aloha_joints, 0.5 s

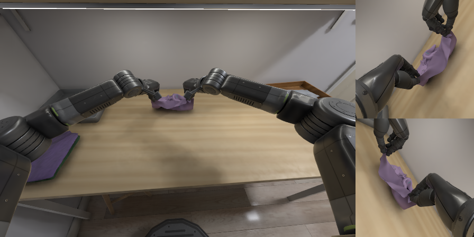R joints 98 32 -90 84 57 -46 31, 688 -90 110, 28 1 -96, 83 51 25, 0, tips 14 39 125, 21 45 124, 4 51 126, -12 47 122, -28 49 109. L joints 91 30 -78 84 49 -54 32, 687 81 110, 28 1 -96, -85 46 -25, 0, tips 15 -36 125, 22 -50 125, 3 -51 126, -12 -47 122, -28 -49 109. Torso joints 175. Base. Head -3 36. Camera 169 -5 496, 69 -4 -72, -5 -100 1
[1.587, 0.525, -1.362, 1.474, 0.863, -0.940, 0.552, 0.00, 0.015, -0.036, 0.125, 0.022, -0.050, 0.125, 0.003, -0.051, 0.126, -0.012, -0.047, 0.122, -0.028, -0.049, 0.109, 1.719, 0.563, -1.563, 1.463, 0.998, -0.797, 0.547, 0.00, 0.014, 0.039, 0.125, 0.021, 0.045, 0.124, 0.004, 0.051, 0.126, -0.012, 0.047, 0.122, -0.028, 0.049, 0.109, 0.175, 0.000, 0.000, 0.000, -0.053, 0.629]

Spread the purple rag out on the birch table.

[1.630, 0.575, -1.301, 1.606, 0.534, -0.917, 0.723, 0.00, 0.016, -0.051, 0.120, 0.021, -0.042, 0.123, 0.004, -0.047, 0.124, -0.012, -0.047, 0.122, -0.028, -0.049, 0.109, 1.751, 0.610, -1.476, 1.579, 0.608, -0.780, 0.774, 0.00, 0.016, 0.052, 0.121, 0.020, 0.041, 0.123, 0.004, 0.045, 0.124, -0.012, 0.047, 0.122, -0.028, 0.049, 0.109, 0.175, 0.000, 0.000, 0.000, -0.053, 0.631]
